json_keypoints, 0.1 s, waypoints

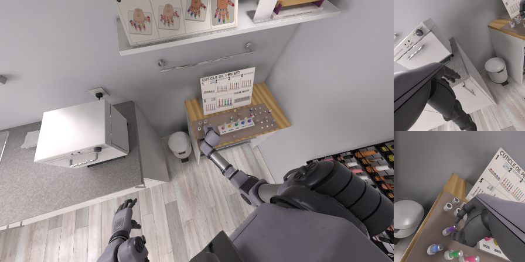R 440 -312 77, -1 0 -100, 84 -54 -1, 7, tips 15 30 124, 22 62 125, 5 44 74, -11 40 66, -27 38 59. L 300 260 230, 0 0 -100, -97 26 0, 96, tips 15 12 123, 26 -105 124, 5 -106 125, -16 -106 122, -40 -102 103. Base. Camera 206 -37 960, 31 -25 -92, -63 -78 0
{"right": {"points": [440.7, -311.8, 196.7, 428.7, -304.2, 76.8, 451.5, -318.9, 76.7], "thumb": [15.2, 30.4, 124.0], "index": [21.7, 61.6, 125.4], "middle": [5.0, 43.6, 74.0], "ring": [-11.3, 40.2, 65.8], "little": [-27.1, 38.0, 59.4]}, "left": {"points": [300.2, 260.0, 349.5, 244.1, 274.7, 229.6, 356.2, 245.0, 229.5], "thumb": [15.0, 12.0, 123.1], "index": [25.9, -105.4, 124.4], "middle": [5.0, -106.2, 125.3], "ring": [-16.1, -106.3, 121.7], "little": [-39.7, -102.0, 103.2]}, "base": [0.0, 0.0, 0.000]}

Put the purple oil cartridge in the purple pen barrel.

{"right": {"points": [441.2, -312.3, 193.3, 430.3, -305.5, 73.4, 451.0, -318.9, 73.3], "thumb": [15.2, 32.6, 123.9], "index": [22.0, 59.9, 125.4], "middle": [5.0, 43.1, 73.9], "ring": [-11.3, 40.2, 65.9], "little": [-27.1, 38.0, 59.5]}, "left": {"points": [300.8, 259.8, 350.4, 244.2, 274.5, 230.6, 356.5, 245.4, 230.2], "thumb": [15.0, 11.9, 123.1]}, "base": [0.1, -0.4, 0.000]}
